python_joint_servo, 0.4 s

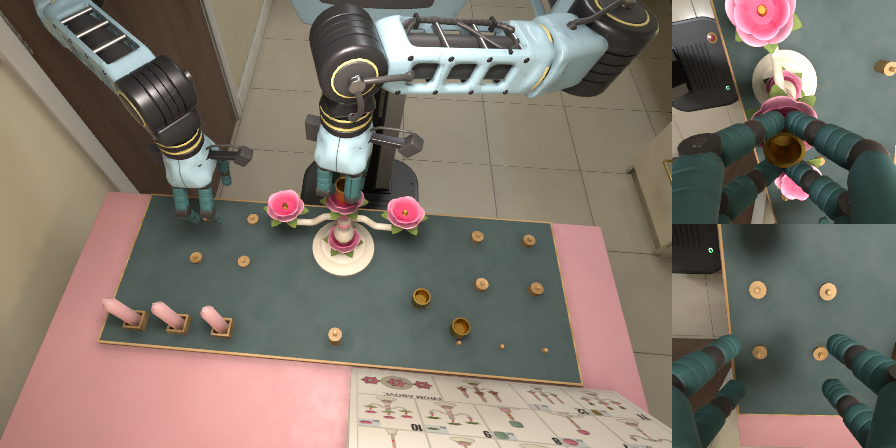R joints 83 61 -84 112 -94 91 -132, 446 -246 141, 0 0 -100, 100 4 0, 58, tips 19 -37 131, 19 37 131, -19 37 131, -19 -37 131. L joints 91 10 -80 84 90 -100 -116, 456 -26 218, 0 0 -100, 98 -19 0, 0, tips 19 8 130, 19 -7 130, -19 -8 130, -19 7 130. Torso joints 688. Base. Camera 783 -6 696, -48 -5 -87, -9 100 -1
right.servo_j([1.446, 1.062, -1.467, 1.947, -1.633, 1.586, -2.297])
right.gripper.move(0.058)
right.move_thumb(0.019, -0.037, 0.131)
right.move_index(0.019, 0.037, 0.131)
right.move_middle(-0.019, 0.037, 0.131)
right.move_ring(-0.019, -0.037, 0.131)
left.servo_j([1.589, 0.174, -1.399, 1.467, 1.571, -1.745, -2.033])
left.gripper.move(0.000)
left.move_thumb(0.019, 0.008, 0.130)
left.move_index(0.019, -0.007, 0.130)
left.move_middle(-0.019, -0.008, 0.130)
left.move_ring(-0.019, 0.007, 0.130)
torso.move(0.688)
base.move(0.000, 0.000, 0.000)

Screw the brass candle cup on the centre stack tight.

right.servo_j([1.447, 1.062, -1.466, 1.947, -1.631, 1.587, -2.297])
right.gripper.move(0.059)
right.move_thumb(0.019, -0.038, 0.131)
right.move_index(0.019, 0.038, 0.131)
right.move_ring(-0.019, -0.038, 0.131)
left.servo_j([1.597, 0.175, -1.406, 1.467, 1.579, -1.737, -2.678])
left.move_thumb(0.018, 0.006, 0.129)
left.move_index(0.019, 0.000, 0.127)
left.move_middle(-0.019, -0.002, 0.128)
left.move_ring(-0.019, 0.001, 0.127)
